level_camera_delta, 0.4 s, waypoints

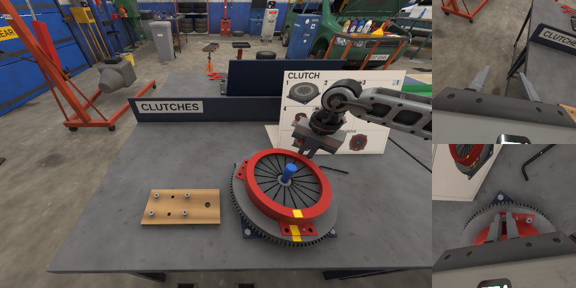R 277 362 312, 0 100 0, 77 0 -64, 11. L -531 212 222, -6 64 76, 100 0 8, 60. Base. Head 0 44. Camera 440, 0 69 72, 100 0 0

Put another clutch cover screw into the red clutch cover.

R500500500499499500515 L500500501 B500500500 E500500
